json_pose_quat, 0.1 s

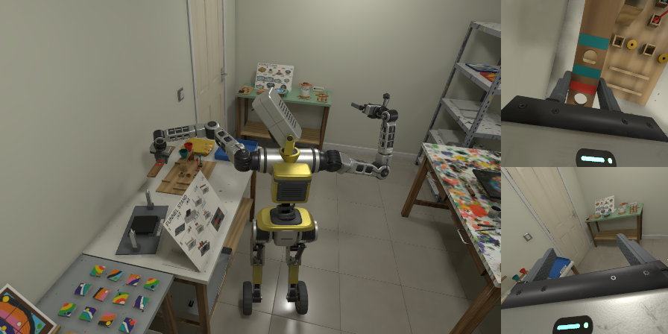R 361 -441 1326, 94 33 -9, 31 -94 -13, 110. L 313 703 978, 33 14 -93, -14 -97 -19, 46. Base. Camera -1187 247 1929, 83 -4 -55, -3 -100 3
{"right": {"position": [0.361, -0.441, 1.326], "rotation": [0.157, -0.736, -0.073, -0.654], "gripper": 0.110}, "left": {"position": [0.313, 0.703, 0.978], "rotation": [0.084, -0.979, 0.085, -0.162], "gripper": 0.046}, "base": [0.000, 0.000, 0.000]}

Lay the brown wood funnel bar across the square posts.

{"left": {"position": [0.257, 0.708, 0.974], "rotation": [0.086, -0.981, 0.072, -0.161], "gripper": 0.037}}
